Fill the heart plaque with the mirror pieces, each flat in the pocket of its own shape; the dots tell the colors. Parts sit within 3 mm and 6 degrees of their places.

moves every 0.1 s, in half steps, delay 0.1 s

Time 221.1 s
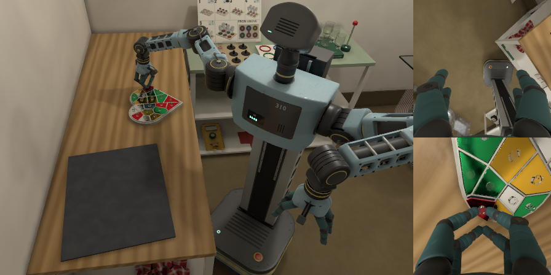C545 R427739589495600504438500421008t519488630i519513631m481506628r481495628e497661560 L568680357500600500417500556112t519566631i519434631m481434631r481566631e641619380

R502510498
R502512498
R502512500
R502510500
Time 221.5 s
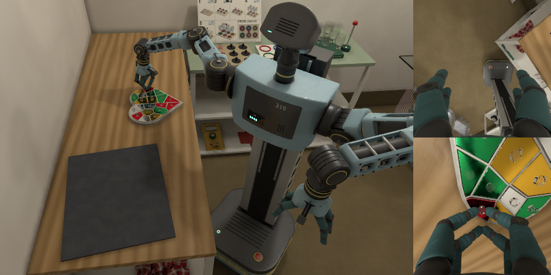C545 R427741589495600504438500421008t519488630i519512631m481506628r481495628e497661560 L568680357500600500417500556112t519566631i519434631m481434631r481566631e641619380

R502506500
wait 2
Rt500509497i500486494m500491496r500509496
R502496500t500503499i500495498m500497499r500503499
R502492500t500499500i500501500m500501500r500499500
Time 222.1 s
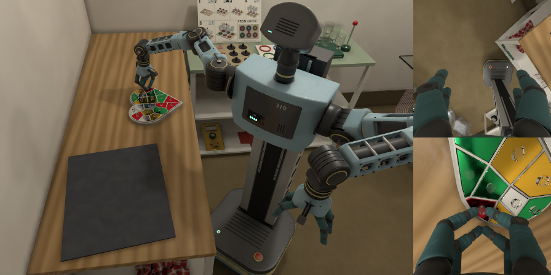C545 R427742589495600504438500421009t519487630i519512630m481506628r481495628e497662560 L568680357500600500417500556112t519566631i519434631m481434631r481566631e641619380

R502488500t500497500i500503500m500503500r500497500
R502482498t500495500i500505500m500505500r500495500
R502474498t500482500i500517500m500519502r500480502
R500462496t500473500i500527500m500531502r500468502e508488502
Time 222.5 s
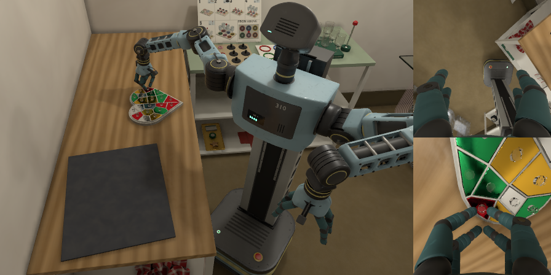C545 R427740589495600504439500421018t519483631i519517631m481511629r481491629e497661560 L568680357500600500417500556112t519566631i519434631m481434631r481566631e641619380

R500450494500500498500t500466500i500535500m500540502r500459502e506486502
R497438480496500496500t500472500i500530500m500534501r500465501e502476500
R494428466494500492500m500523500e492472498
R489426445491500487500e482468493
